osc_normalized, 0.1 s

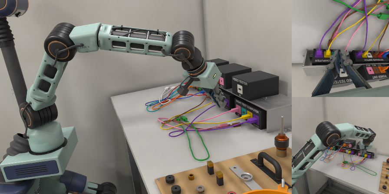R 699 -102 97, 45 38 -81, -65 76 0, 4. Base. Camera 464 -976 444, -2 95 -32, 99 -3 -14

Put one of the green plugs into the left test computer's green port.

[-0.033, 0.042, -0.008, 0.011, -0.012, 0.111, 0.90, 0.000, 0.000, 0.000]
